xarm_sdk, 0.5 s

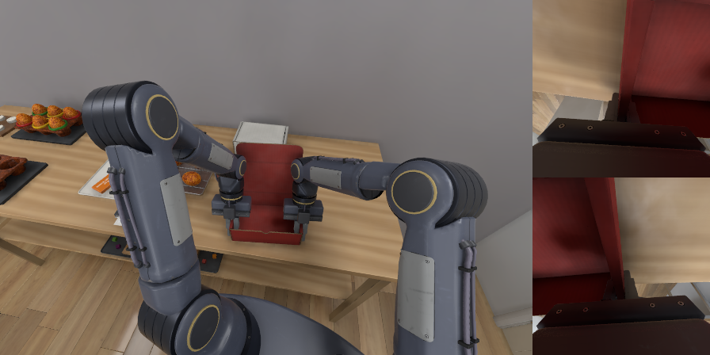R 380 56 892, -39 -13 -91, 31 -95 0, 9. L 315 255 892, -38 -12 -92, 31 -95 -1, 9. Base. Camera 46 31 1527, 61 25 -75, 38 -93 0
right.set_servo_cartesian([380.0, 55.6, 891.9, 179.7, 24.5, 18.0])
right.set_gripper_position(72)
left.set_servo_cartesian([315.3, 255.2, 891.9, -179.7, 23.7, 18.2])
left.set_gripper_position(71)
base.move(0.0, 0.0, 0.0)

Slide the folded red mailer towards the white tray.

right.set_servo_cartesian([381.3, 115.5, 891.2, 180.2, 24.1, 25.0])
right.set_gripper_position(203)
left.set_servo_cartesian([292.4, 303.6, 891.2, -179.7, 23.8, 25.1])
left.set_gripper_position(203)
base.move(0.1, 0.0, 0.0)
